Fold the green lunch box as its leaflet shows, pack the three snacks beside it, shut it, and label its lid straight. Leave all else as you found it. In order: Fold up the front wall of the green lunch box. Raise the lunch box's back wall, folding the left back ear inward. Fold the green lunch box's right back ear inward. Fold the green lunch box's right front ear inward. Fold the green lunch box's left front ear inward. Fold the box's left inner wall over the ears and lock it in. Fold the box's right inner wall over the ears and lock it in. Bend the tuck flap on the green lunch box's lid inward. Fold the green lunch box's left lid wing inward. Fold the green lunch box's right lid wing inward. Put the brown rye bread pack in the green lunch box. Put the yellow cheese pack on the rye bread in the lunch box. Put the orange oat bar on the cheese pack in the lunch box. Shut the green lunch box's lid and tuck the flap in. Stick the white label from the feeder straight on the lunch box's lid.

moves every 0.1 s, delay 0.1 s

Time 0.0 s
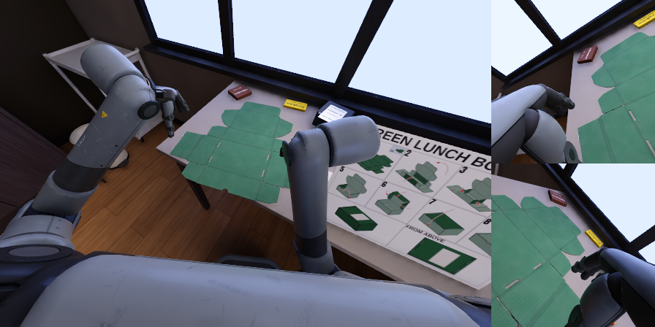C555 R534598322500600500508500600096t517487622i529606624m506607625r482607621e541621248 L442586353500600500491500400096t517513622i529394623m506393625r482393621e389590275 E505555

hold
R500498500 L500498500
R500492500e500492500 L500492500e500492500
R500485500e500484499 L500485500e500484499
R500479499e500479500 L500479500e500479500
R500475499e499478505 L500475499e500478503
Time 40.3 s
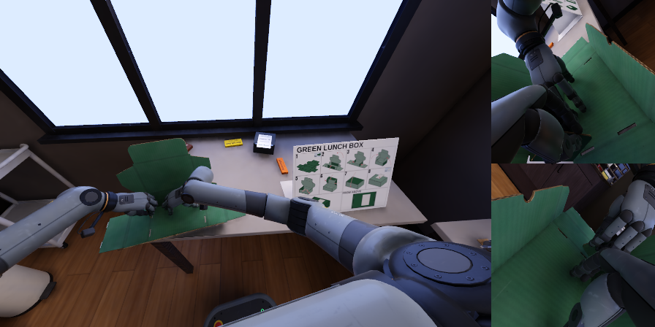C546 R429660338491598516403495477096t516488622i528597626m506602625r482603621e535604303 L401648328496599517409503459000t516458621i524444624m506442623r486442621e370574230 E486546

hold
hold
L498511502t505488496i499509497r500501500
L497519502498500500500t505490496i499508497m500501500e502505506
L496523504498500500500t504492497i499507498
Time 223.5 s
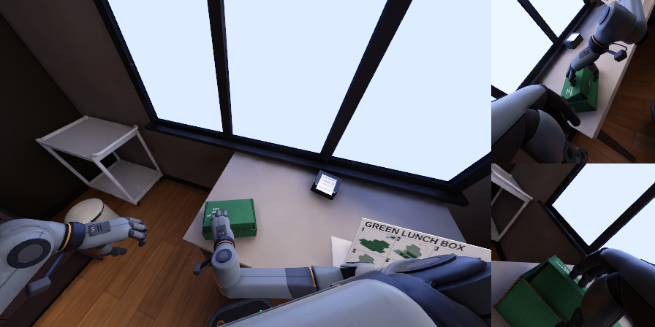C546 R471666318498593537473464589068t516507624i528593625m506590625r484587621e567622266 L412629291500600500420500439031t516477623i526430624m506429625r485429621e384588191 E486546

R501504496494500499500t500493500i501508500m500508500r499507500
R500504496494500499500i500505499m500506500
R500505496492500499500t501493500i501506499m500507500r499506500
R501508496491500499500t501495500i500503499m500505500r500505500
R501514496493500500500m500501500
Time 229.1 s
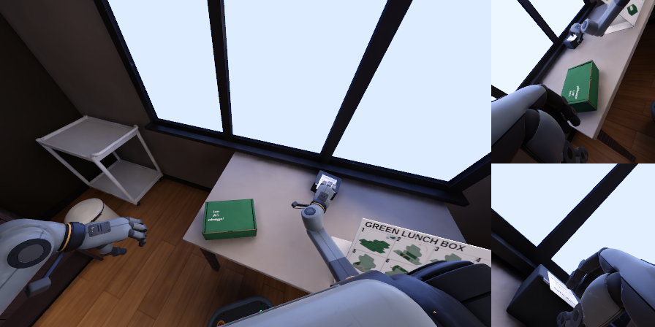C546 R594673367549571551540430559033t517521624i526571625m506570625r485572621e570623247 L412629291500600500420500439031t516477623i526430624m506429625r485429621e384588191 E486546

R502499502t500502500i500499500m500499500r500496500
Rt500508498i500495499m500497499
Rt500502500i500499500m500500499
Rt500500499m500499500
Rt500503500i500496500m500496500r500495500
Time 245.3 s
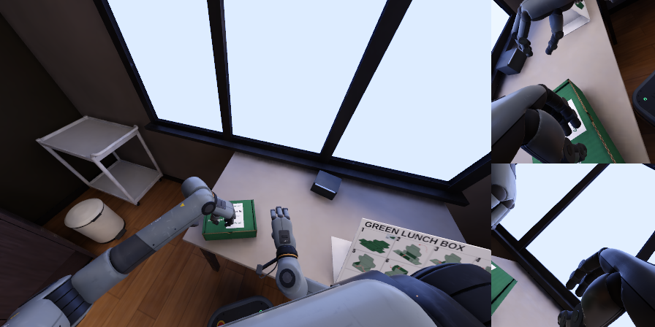C546 R525655322507571570495430571031t517523623i526571624m506571625r485570621e598605235 L470659322479598499403479490021t517472623i525433625m506434624r486435621e401607254 E486546

L450490492
L451490492
L450490492
L453490492
L472494495
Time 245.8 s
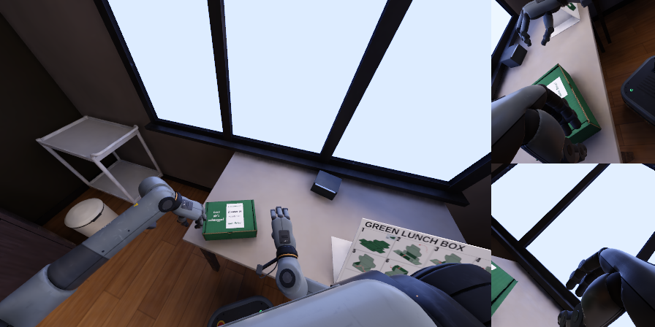C546 R525655322507571570494430571031t517523623i526571624m506571625r485570621e598605235 L442653317479598499403479490021t517472623i525434625m506434624r486435621e386598242 E486546

L491498499
hold
hold
hold
hold
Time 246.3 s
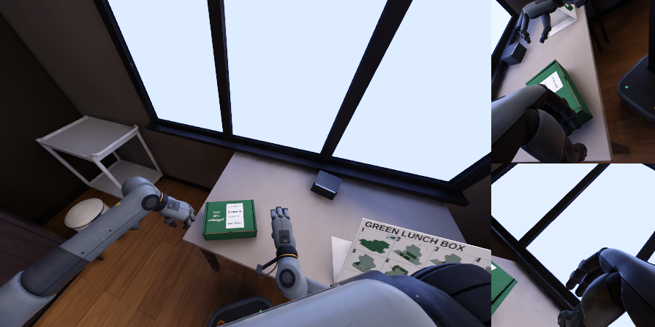C546 R525655322507571570495430571031t517523623i526571624m506571625r485570621e598605235 L435651316479598498403479491021t517472623i525434625m506434624r486435621e383596238 E486546

hold
hold
hold
hold
hold
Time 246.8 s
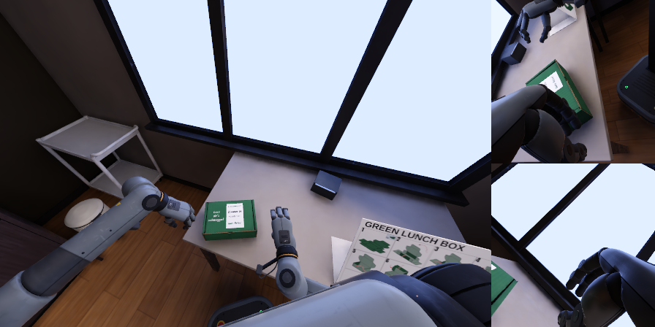C546 R525655322507571570494430571031t517523623i526571624m506571625r485570621e598605235 L435652316479598498403479490021t517472623i525434625m506434624r486435621e383596239 E486546

hold
hold
hold
hold
hold
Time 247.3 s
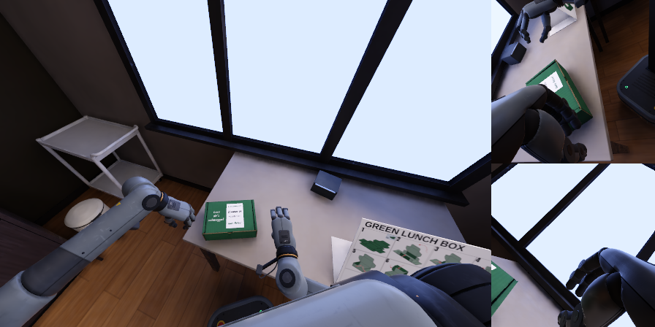C546 R525655322507571570494430571031t517523623i526571624m506571625r485570621e598605235 L435652316479598498403479490021t517472623i525434625m506434624r486435621e383596239 E486546

hold
hold
hold
hold
hold
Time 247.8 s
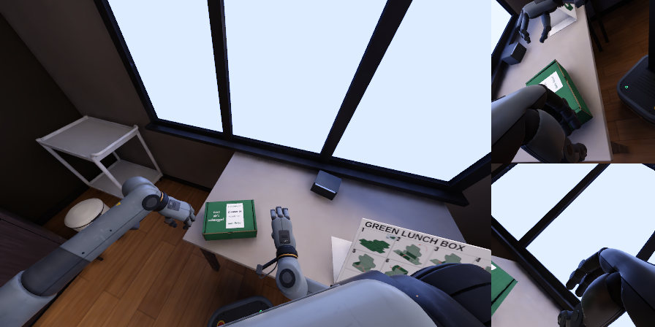C546 R525655322507571570494430571031t517523623i526571624m506571625r485570621e598605235 L435652316479598498403479490021t517472623i525434625m506434624r486435621e383596239 E486546

done
